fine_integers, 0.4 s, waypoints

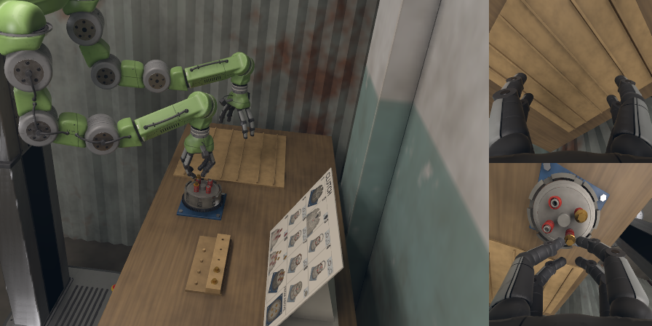R 495 18 104, -4 9 -100, -90 -43 0, 16, tips 18 -16 147, 18 16 147, -18 15 146, -18 -15 146. L 593 342 121, 0 0 -100, -71 71 0, 126, tips 18 76 146, 18 -76 146, -18 -71 147, -18 72 147. Base. Camera 716 -1354 975, -4 86 -51, 99 9 8
49508,1842,10420,-26125,16481,1307,1577,1801,-1559,14677,1842,1618,14700,-1842,1503,14639,-1842,-1513,14641,59293,34189,12149,12052,-28983,36,12610,1836,7621,14597,1842,-7552,14622,-1842,-7143,14668,-1842,7152,14662,0,0,0

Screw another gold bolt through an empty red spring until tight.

48614,589,10470,-31210,2684,1573,1557,1800,-1636,14681,1842,1605,14704,-1842,1455,14637,-1842,-1521,14637,59290,34194,12152,12055,-28987,22,12610,1836,7574,14604,1842,-7634,14567,-1842,-7105,14678,-1842,7186,14670,4,-2,-2
